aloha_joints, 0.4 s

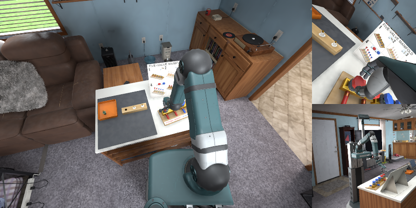R joints -10 50 123 -30 0, 530 94 924, 0 0 -100, 99 17 0, 32, tips 15 23 124, 24 70 125, 6 70 125. Torso joints 801. Base. Head 0 56. Camera 11 173 1744, 56 0 -83, 0 -100 0
[-0.167, 0.868, 2.147, -0.520, -0.005, 0.33, 0.015, 0.023, 0.124, 0.024, 0.070, 0.125, 0.006, 0.070, 0.125, 0.801, 0.000, 0.000, 0.000, -0.001, 0.980]

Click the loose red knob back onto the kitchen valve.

[-0.167, 0.906, 2.129, -0.540, -0.004, 0.38, 0.015, 0.022, 0.124, 0.024, 0.071, 0.125, 0.006, 0.071, 0.125, 0.801, 0.000, 0.000, 0.000, -0.004, 0.980]
